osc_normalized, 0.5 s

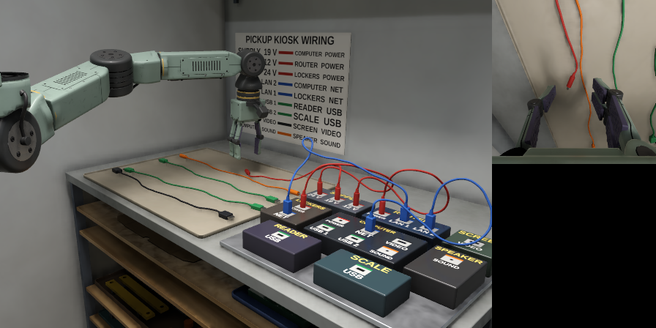R 884 90 879, 1 6 -100, -99 16 0, 63. Base. Camera 36 -839 1207, 65 71 -28, 74 -67 -1

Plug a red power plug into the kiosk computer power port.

[0.021, -0.023, -0.186, -0.073, 0.036, -0.500, 0.67, 0.000, 0.000, 0.000]
